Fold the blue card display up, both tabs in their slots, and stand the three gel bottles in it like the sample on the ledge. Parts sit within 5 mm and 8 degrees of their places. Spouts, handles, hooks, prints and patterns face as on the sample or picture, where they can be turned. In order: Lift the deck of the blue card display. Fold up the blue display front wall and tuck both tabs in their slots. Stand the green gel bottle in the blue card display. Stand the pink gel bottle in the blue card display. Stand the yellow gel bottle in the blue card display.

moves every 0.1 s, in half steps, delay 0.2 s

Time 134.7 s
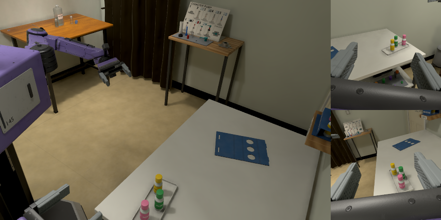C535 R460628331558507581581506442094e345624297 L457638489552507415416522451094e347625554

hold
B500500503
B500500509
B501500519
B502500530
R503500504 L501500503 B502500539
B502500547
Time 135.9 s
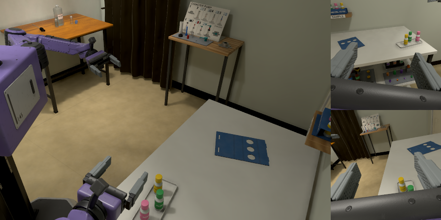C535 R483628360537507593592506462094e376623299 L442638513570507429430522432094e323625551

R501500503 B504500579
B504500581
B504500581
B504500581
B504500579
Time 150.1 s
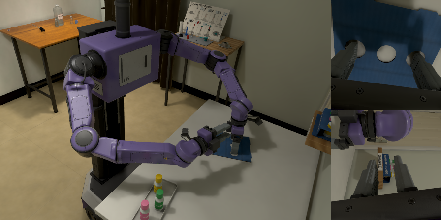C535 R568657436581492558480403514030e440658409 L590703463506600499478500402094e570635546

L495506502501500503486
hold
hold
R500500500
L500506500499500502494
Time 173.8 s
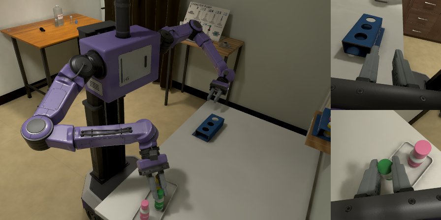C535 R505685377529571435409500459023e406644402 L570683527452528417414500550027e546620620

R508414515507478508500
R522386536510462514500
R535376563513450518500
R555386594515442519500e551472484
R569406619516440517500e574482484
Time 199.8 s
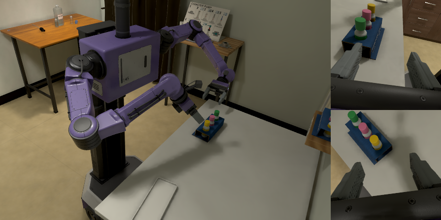C535 R541662463558577524539500408080e443641403 L570683527452528417414500550080e546620620

hold
hold
hold
hold
hold
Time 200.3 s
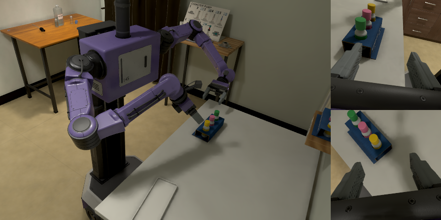C535 R540662463558578524539500408080e442641402 L570683527452528417414500550080e546620620

hold
hold
hold
hold
hold
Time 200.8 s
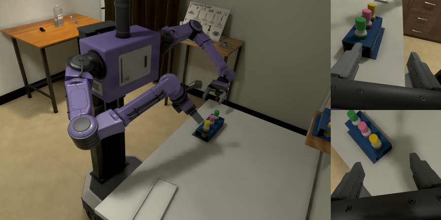C535 R540662463558578524539500408080e442641402 L570683527452528417414500550080e546620620

done
